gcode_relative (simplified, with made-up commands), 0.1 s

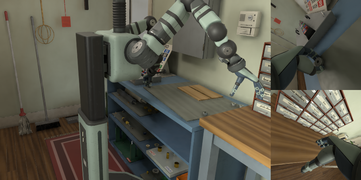R 343 -538 247, 0 0 -100, 77 -64 0, 81, tips 13 -10 103, 18 89 104, 3 90 105, -11 90 102. L 421 300 22, -1 0 -100, -5 -100 0, 26, tips 13 -19 104, 20 -59 105, 5 -58 105, -9 -34 56. Base. Camera -446 -1083 566, 45 83 -33, 88 -48 1

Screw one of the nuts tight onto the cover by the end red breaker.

T2 G91 G1 X0.0 Y0.0 Z0.0 A0.0 B0.0 C0.0 S20.0
T2 M100 (thumb) 0.1 -2.1 0.1
T2 M100 (index) 0.0 1.2 0.0
T2 M100 (middle) 0.0 2.3 0.0
